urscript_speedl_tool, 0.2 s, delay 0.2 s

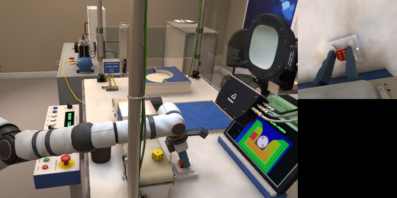R 155 584 770, 35 93 8, 23 0 -97, 34. Camera 632, 2 41 91, 100 -4 0

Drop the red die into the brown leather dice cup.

speedl(in_tool([0.021, 0.001, -0.048, 0.00, 0.00, 0.00]), a=5)
rq_move(188)
